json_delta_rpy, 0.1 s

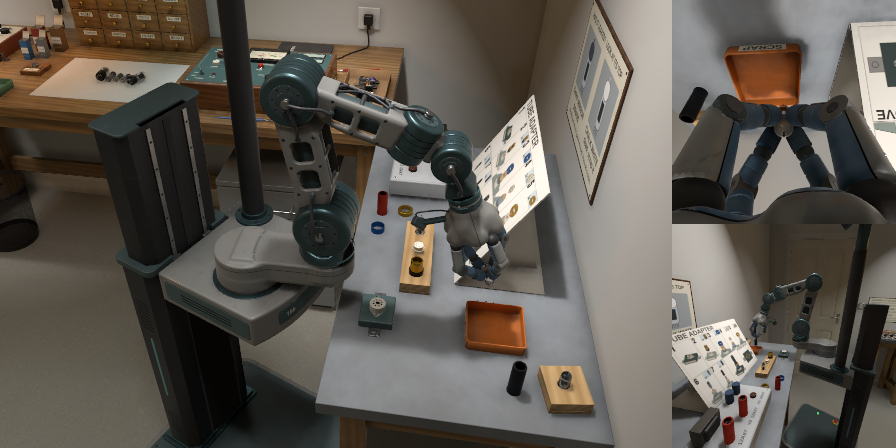R 498 187 143, 32 15 -94, 37 89 27, 13, tips 0 -16 155, 16 0 156, 0 16 156, -16 0 156. Base. Camera 738 -708 942, -43 66 -61, 84 54 -1

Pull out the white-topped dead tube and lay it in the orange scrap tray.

{"arm": {"position": {"x": 5.2, "y": -5.5, "z": -1.5}, "grip": 0.00}}
